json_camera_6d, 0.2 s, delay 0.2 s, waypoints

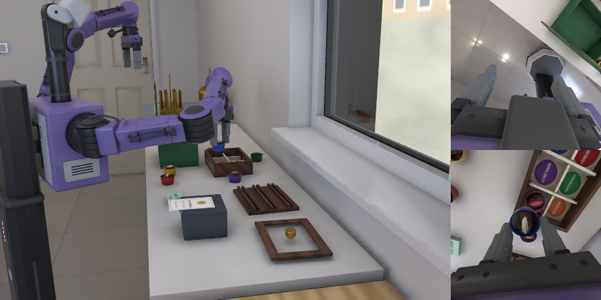R -20 -32 1624, 2 97 25, 73 -18 66, 46. L -388 -354 1938, 2 97 25, 56 20 -80, 94. Base. Camera 509, -2 -97 -25
{"right": {"position": [-0.020, -0.032, 1.624], "rotation": [-0.684, -0.170, 0.709, 0.729, -0.180, 0.660], "gripper": 0.046}, "left": {"position": [-0.388, -0.354, 1.938], "rotation": [0.826, -0.161, 0.540, 0.563, 0.198, -0.803], "gripper": 0.094}, "base": [0.000, 0.000, 0.000]}

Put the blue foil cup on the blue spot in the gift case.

{"right": {"position": [-0.029, -0.053, 1.743], "rotation": [-0.800, -0.133, 0.585, 0.600, -0.214, 0.771], "gripper": 0.044}, "left": {"position": [-0.388, -0.354, 1.938], "rotation": [0.826, -0.160, 0.540, 0.563, 0.197, -0.803], "gripper": 0.094}, "base": [0.001, 0.000, 0.001]}
